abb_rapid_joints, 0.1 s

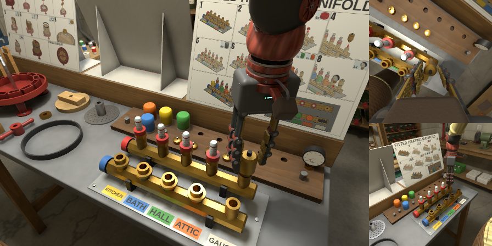R joints 43 18 36 89 0 37 -61, 439 -384 985, 0 0 -100, 30 -96 0, 43. Torso joints 325. Base. Camera 86 -332 1322, 78 17 -60, 21 -98 -2
MoveAbsJ [43.4,17.9,35.7,89.1,0.2,37.3,-60.7], vmax, fine, tool0;
g_MoveTo 43.1;
Set_torso [324.9];
Set_base [0.0,0.0,0.0];

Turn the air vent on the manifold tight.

MoveAbsJ [43.3,17.5,35.9,89.5,0.1,36.7,-90.1], vmax, fine, tool0;
g_MoveTo 22.2;
